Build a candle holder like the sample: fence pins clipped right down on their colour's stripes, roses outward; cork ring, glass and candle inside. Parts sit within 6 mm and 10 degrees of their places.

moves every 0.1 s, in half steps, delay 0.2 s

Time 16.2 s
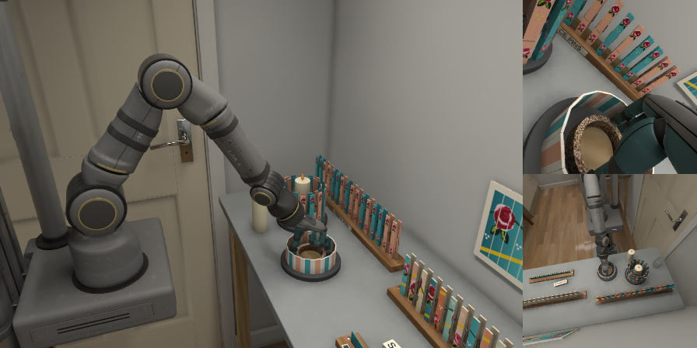C525 R531649462500600500599500514051t512495604i513580606m505538553e460540441

R502496500i500504499
R502482500t500497499i500504499m500499503
R502462500t500503501i500501500m500499509
R498438502t500507502i500496501
R497416504t500504501i500499500m500500506
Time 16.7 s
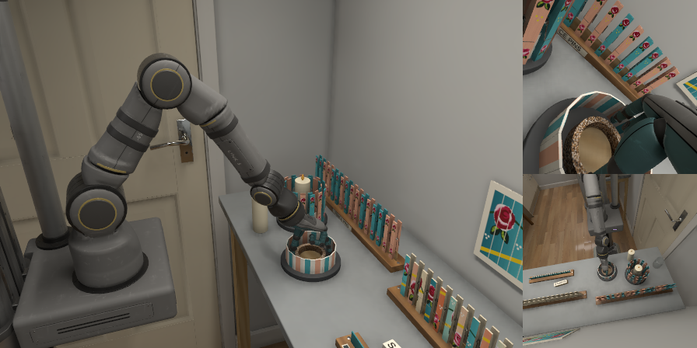C525 R531648462500600500599500515057t512491604i513585605m505537555e460539441

R488402522t500504501i500499501
R475396548502498500500t500507501i500495501m500500499e396482558
R458400574500496500500t500512501i500489502m500500497e392486547
R442408595500496500500
R429420613498496500500i500495500m500500497
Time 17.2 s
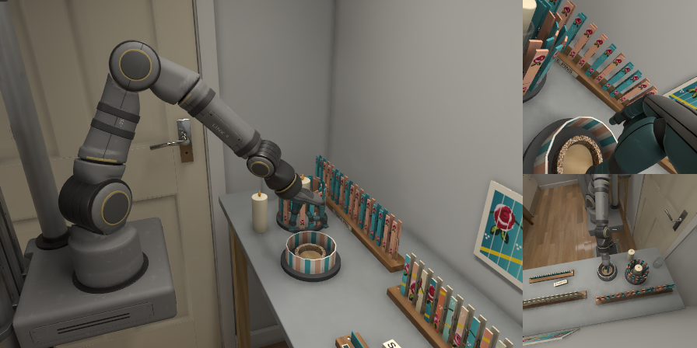C525 R528630467500600501599500515045t512500606i513578607m505537561e444535451

R422432628500496500500t500489499i500511498m500500502
R420446638m500500502
R425460645
R434476653500498500500i500507498m500500502
R447494657
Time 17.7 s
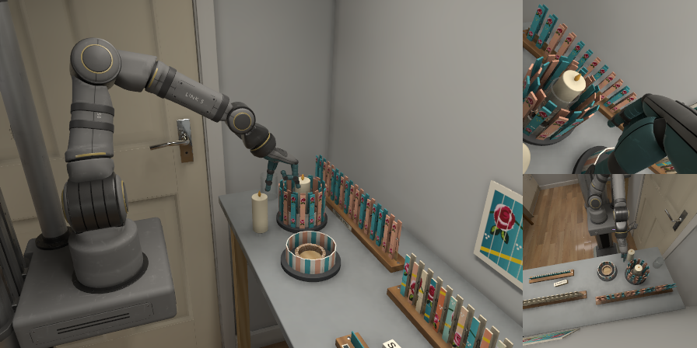C525 R514616490500600500598500518047t512497605i513578607m505536561e423536460

R461514660500496500500e477572579
R479536659i500504499
R492554653
R504570643502498502500i500503499
R512574626i500501499
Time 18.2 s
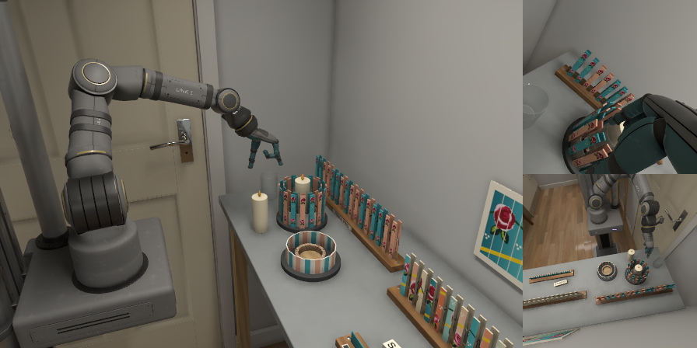C525 R505617523501600499598500519051t512495605i513582606m505536562e414548474

R513564596
R512546565502498500500i500503499
R508524534i500503499
R506510513
hold
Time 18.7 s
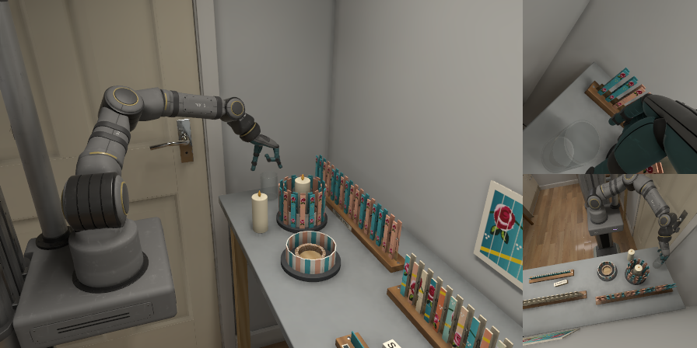C525 R506629545499600499598501520050t512495605i513580606m505536562e422566487

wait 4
R502498498
R502496498
hold
R503496496
hold
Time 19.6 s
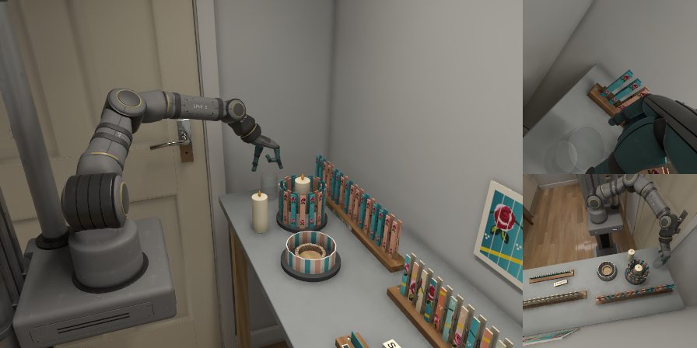C525 R506630546500600500598500520050t512495605i513580607m505536562e423567488

hold
hold
R504506503
R505514505
R505528505
R504540503
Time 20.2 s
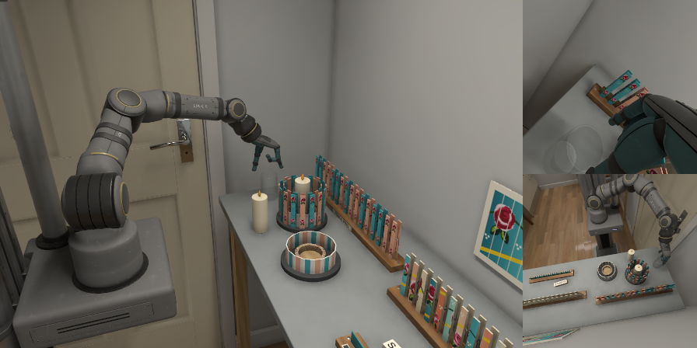C525 R507630546500600500598500520050t512495605i513580606m505536562e423567488

R502544502
R500542500
R500532500
R502522498t501501500i500503499
R502514498t501503498i500500498
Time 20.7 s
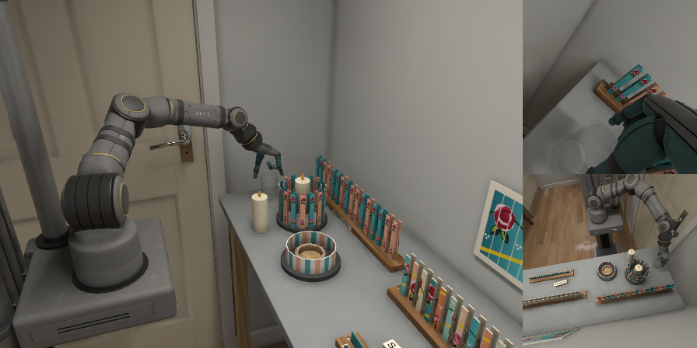C525 R507637547500600500598500520050t512495605i513580606m505536562e424571489

Rt500503498
Rt500504496
Rt500505494i500497494
Rt500504494i500496494
Rt500504494i500496494
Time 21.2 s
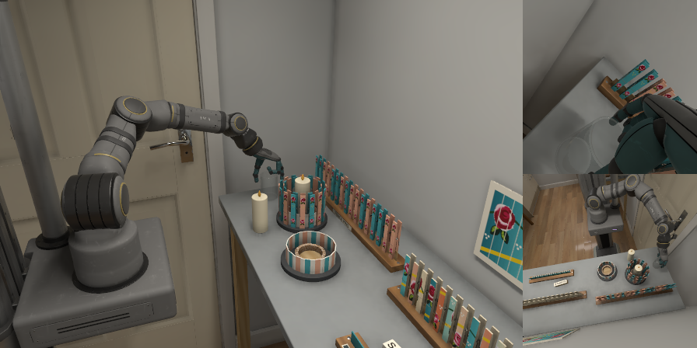C525 R507640547500600500598500520046t513499603i513580605m505536562e425572490

Rt500505493i500497494
Rt500505494i500496494
Rt500505495i500496494
Rt500502500i500500501
Rt499502502i500497502m500500499
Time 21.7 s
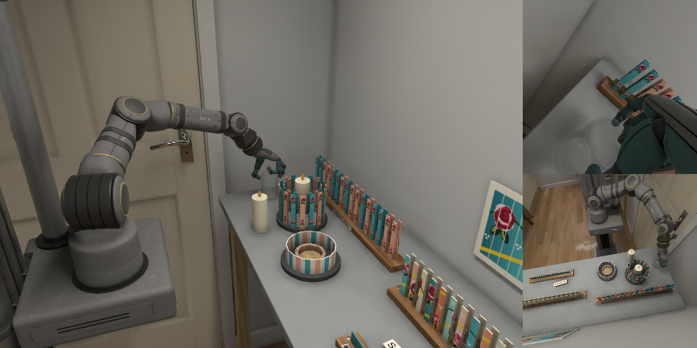C525 R507640547500600500598500520035t513507593i513573595m505536562e425572490

Rt499505502i500492502m500500497
R500498498t500507500i501490499
Rm500500497
Rm500500497
hold
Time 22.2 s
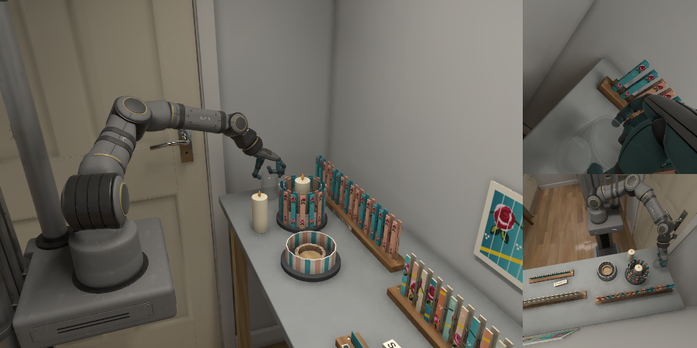C525 R507640547500600500598500520033t513508594i513571596m505536560e425572490

Rm500500497
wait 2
R500482498m500500498
R501460494
R495420481e481458484
R489390461500498500500i500493499m500501498e469434470
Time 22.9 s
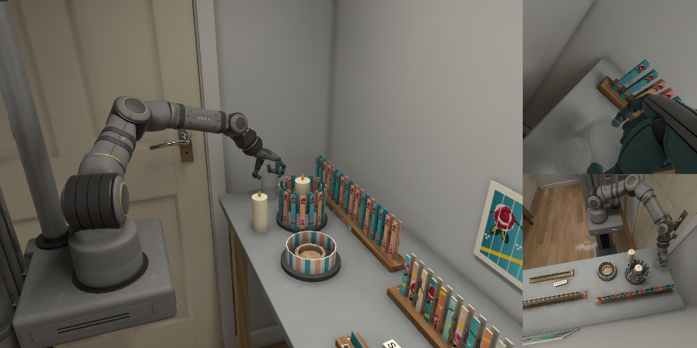C525 R507640547500600500598500520033t513508593i513571596m505537555e425572489

R484372432500496500500e456410453
R482372407500496500500
R487382384500496500500
R494398367500496500500
R505418352
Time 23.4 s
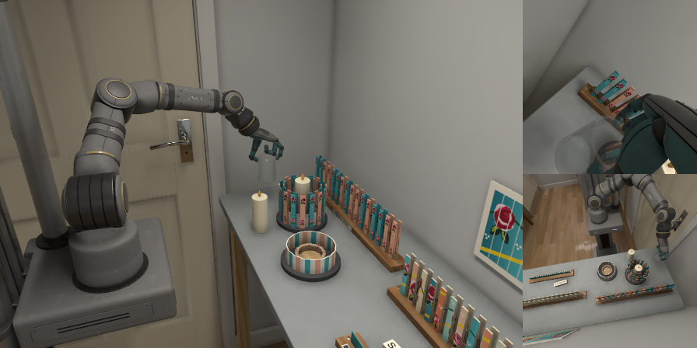C525 R505620538500600500598500522033t513508593i513571595m505538553e418558483

R516440344500496502500
R531470339498496502500e504432409
R542498339498496502500
R553526343498496500500
R562546351498496500500
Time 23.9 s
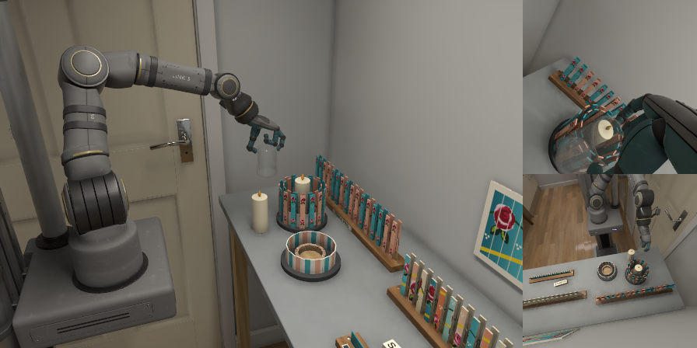C525 R506603510500600501597500525033t513508593i512571595m505538553e414539463

R570562360498496500500
R574570371500496500500e592482452
R574570385500496500500e591496470
R570566395500496500500e586506483
R561556410e578510486
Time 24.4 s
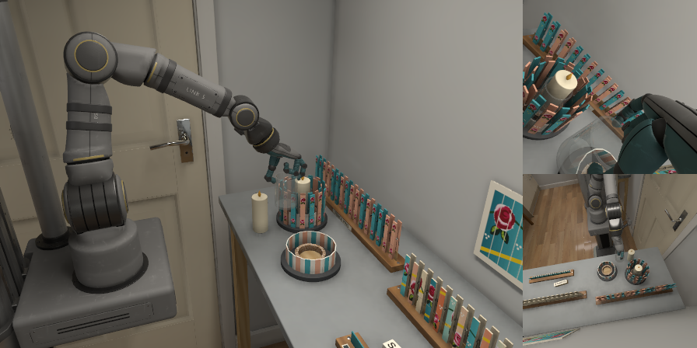C525 R518613480500600500596500528033t513508593i512571595m505538553e427531449

R550544428500498500500e563510487
R533526451500498498500e543508489
R517514473e521504494
Re509502498
hold
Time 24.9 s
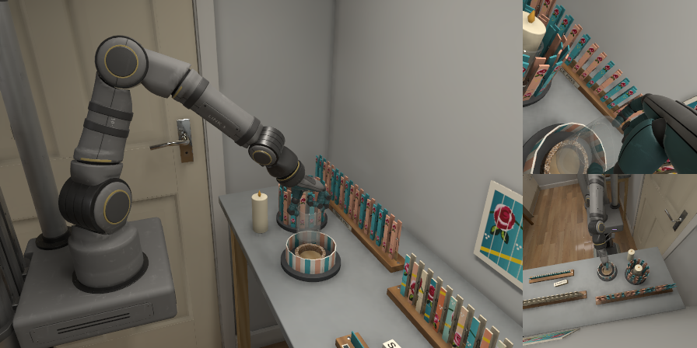C525 R530624463500600500595500530033t513508593i512571595m505538553e442532446

hold
hold
hold
hold
hold
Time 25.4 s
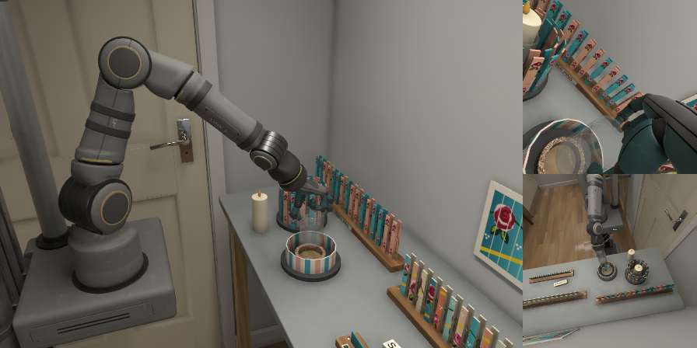C525 R531625462500600500595500531033t513508593i512571595m505538553e443533446

R500500500
hold
hold
hold
R500504498
R498510498
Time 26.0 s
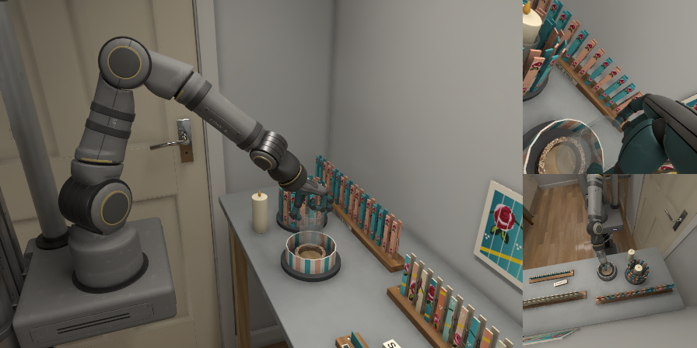C525 R530625462500600500595500531033t513508593i512571595m505538553e443533446

R498524498
R498534498
R500538498
R500536498
R500530498
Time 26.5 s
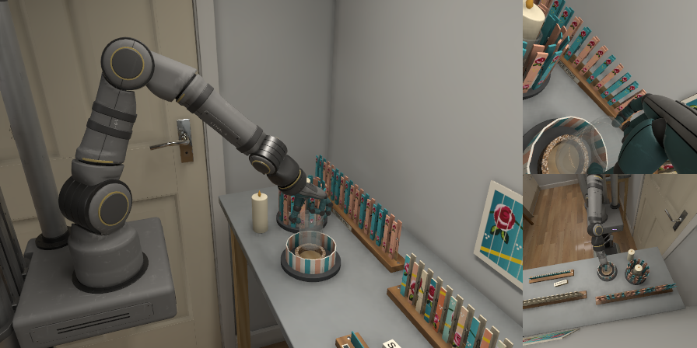C525 R530628462500600500595499531033t513508593i512571595m505538553e444533446

R500526500500500502500
R500522498
R502518500
hold
hold
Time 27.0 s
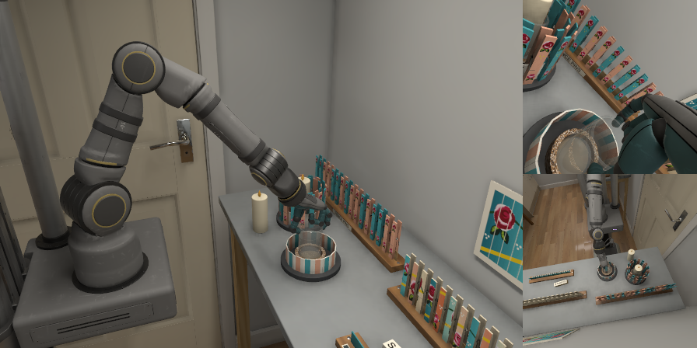C525 R530634461500600500595500531033t513508593i512571595m505538553e449535445

R500500498
hold
hold
hold
R500500500t500504500i501496500
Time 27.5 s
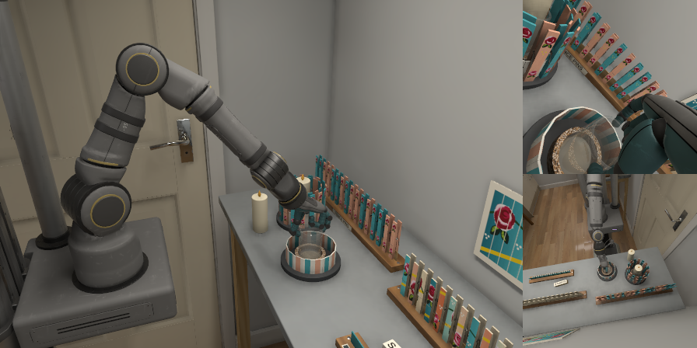C525 R530636461500600500595500531033t513508593i512571595m505538553e450535445

Rt500501500i500499500
R500500500500498500500t501499501i500501501
Rt500498502i500502502
Rt500498503i500502504
Rt500497503i500502504
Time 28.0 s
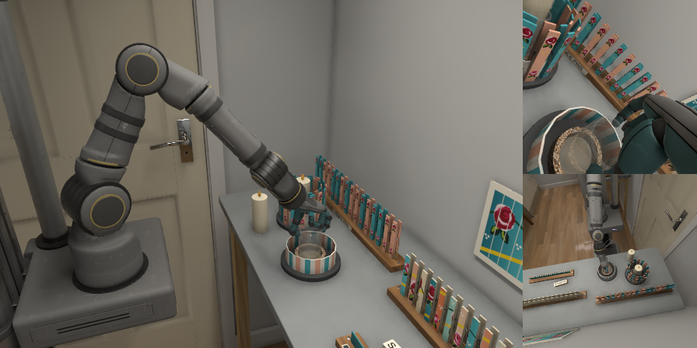C525 R530636462500600500595500531035t513507594i512572596m505538553e450535445

Rt500494507i500507508m500499504
R500496498t500492508m500500505
R500484498i500504503m500500505
R502466498500502500500t500500502i500498498m500500507
R504442501t500508495i500491489
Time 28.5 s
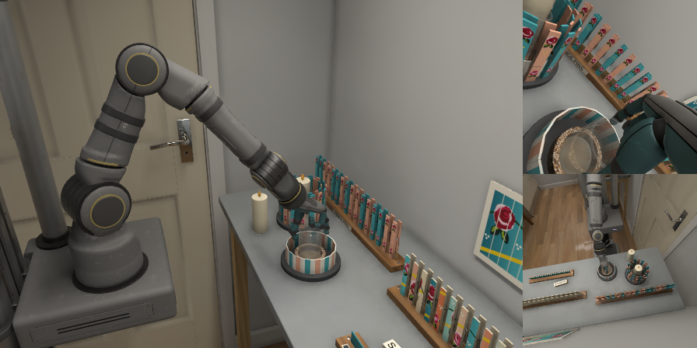C525 R530636461500600500595500531048t513498603i512581605m505537556e450535445

R509426504t500512486i501489486
R531424518t500510487i501491489
R561432535500500500500t500508491i501491495
R595448556t500508497i501491499
R619462571t500505499i500495500
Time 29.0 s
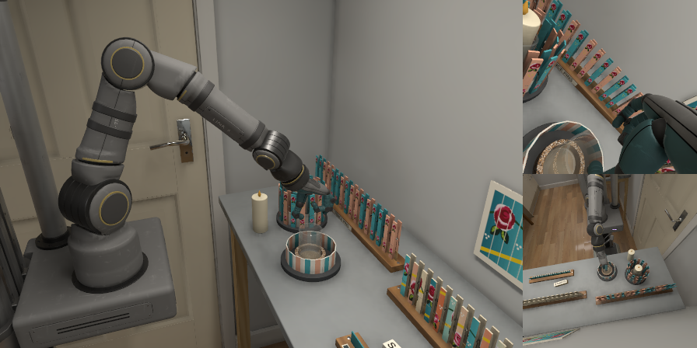C525 R533623463500600500595500531029t513510592i513568592m505537562e444533446

R632478577t500504500i500496500
R634492579t500502500
R628508576
R617522570t500502500
R586536552t500500499i500498499
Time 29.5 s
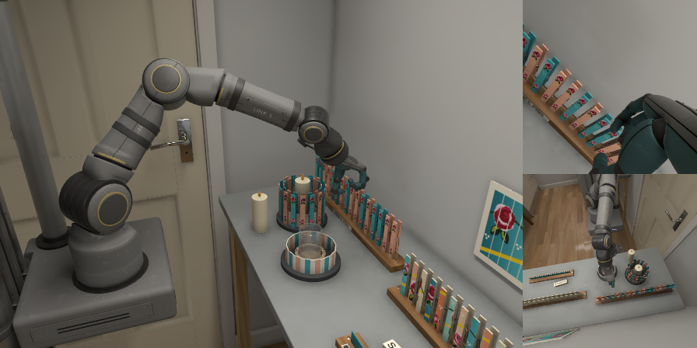C525 R557617477499600499595501531018t513517591i514560592m505537562e456546460

R553546532t500502499i500496499m500500498
R526550515t501500500i500499500m500499500e525546507
R509550504t501502500i500499500m500500501
R504546499t500501500i500499500m500500501
R502540498t500503499i501496499m500500499
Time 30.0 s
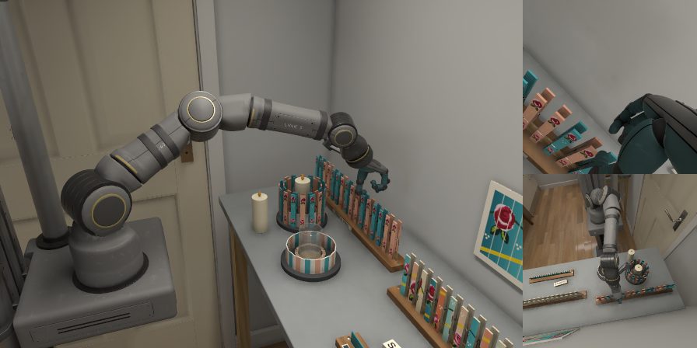C525 R571625486499600500595501531015t514519590i514557591m505536562e471564463

R501526496t500501500i500499500m500500499
R500514498t500503500i500498500
Rt500501501i499502501m500500501
hold
hold
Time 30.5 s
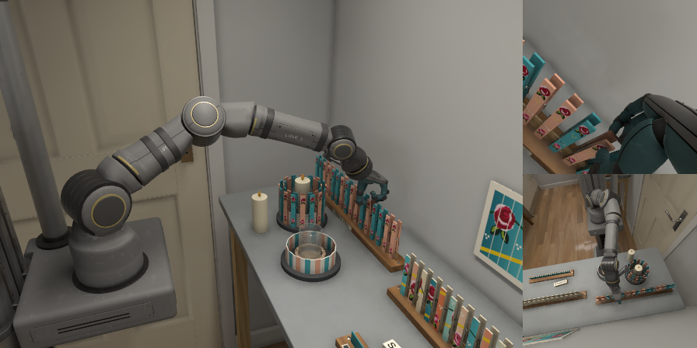C525 R571631486500600500595500531011t514522590i515555591m505536562e472567464

hold
Re504492491
Re506486481
Re509480471
Re510482467
hold
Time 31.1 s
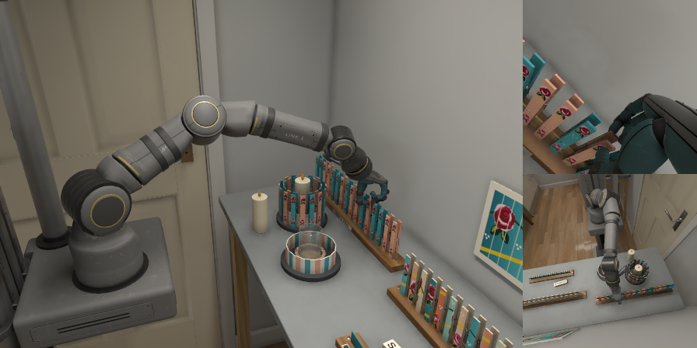C525 R571631486500600500595500531012t514522591i514557592m505536562e472566463

Re508490479
hold
hold
hold
hold
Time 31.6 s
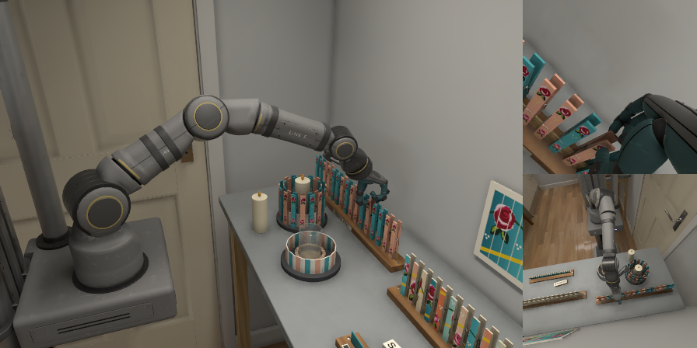C525 R571631486500600500595500531012t514522591i514557592m505536562e474563458

R500498498t500502500i500497500
R499498496500498500500t501505500i501495500
Ri501495500
Ri501495500
Ri501495500
Rt500500499i500500499
Rt500502498i501495497m500500499
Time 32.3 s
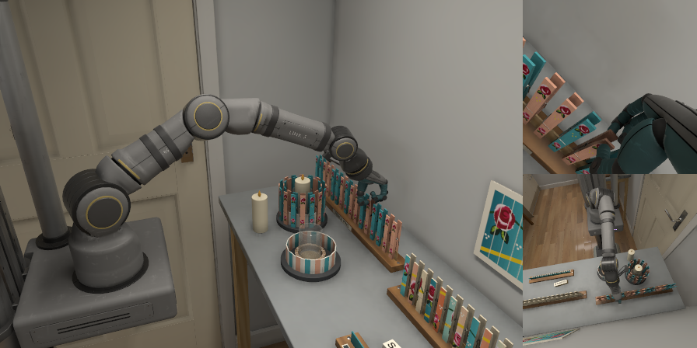C525 R571631486500600500595500532005t515526591i515552592m505536562e474562457

Rt501508495i502490494m500500497
Rt501512494i502486492
Rm500500497
Rt501513494i500486493m500500497
hold
Rt502514493m500500497
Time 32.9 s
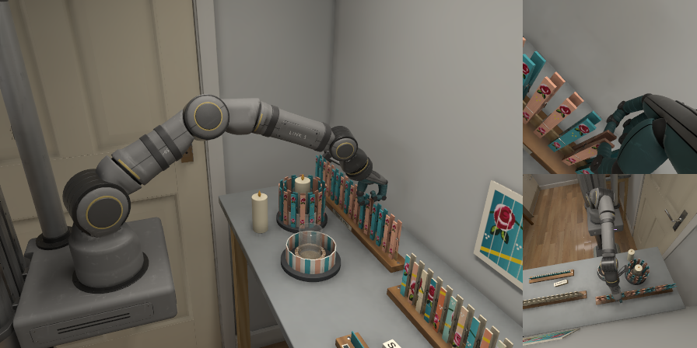C525 R571631486500600500595500532002t515528590i520548591m505536559e474562457

Rt503515492i500487492
hold
Rm500500498
hold
hold
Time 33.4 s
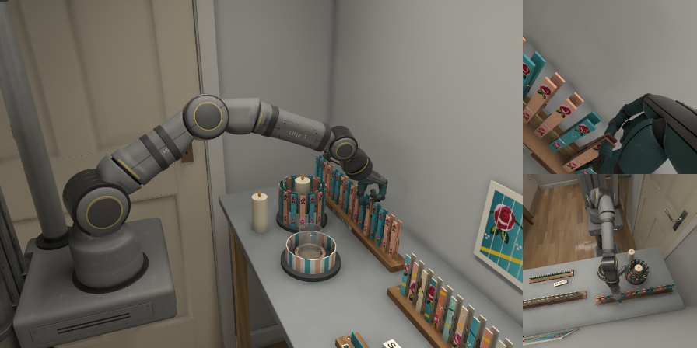C525 R571631486500600500595500532000t514529590i517547592m505536556e474562457

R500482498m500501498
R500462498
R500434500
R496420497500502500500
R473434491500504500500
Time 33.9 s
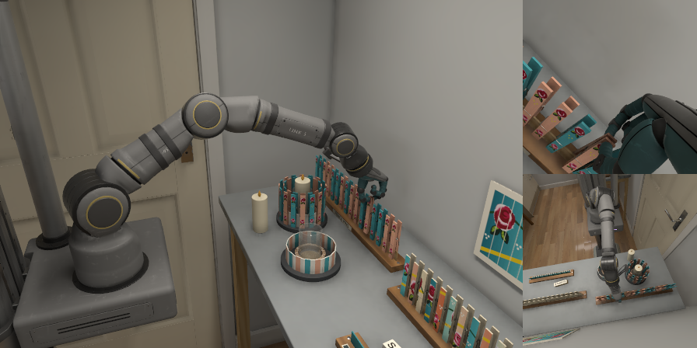C525 R571628486500600500595500532001t514529590i517547592m505537553e473562457

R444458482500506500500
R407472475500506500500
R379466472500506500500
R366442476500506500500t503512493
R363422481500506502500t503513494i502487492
